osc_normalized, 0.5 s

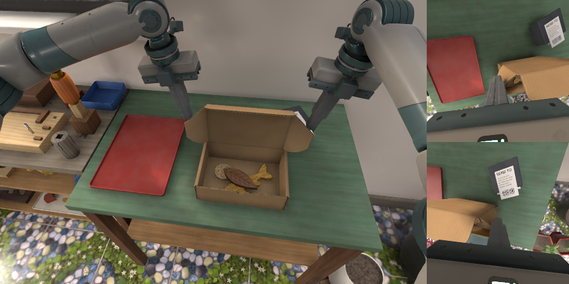R 765 -121 209, -5 17 -98, 28 -94 -17, 0. L 674 187 209, 5 -16 -99, 27 -95 17, 0. Camera 275 -91 665, 57 29 -77, 42 -91 -3

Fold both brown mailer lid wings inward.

[-0.104, 0.140, -0.005, 0.000, 0.001, -0.006, 1.00, -0.012, -0.177, -0.008, 0.000, 0.000, 0.000, 1.00]
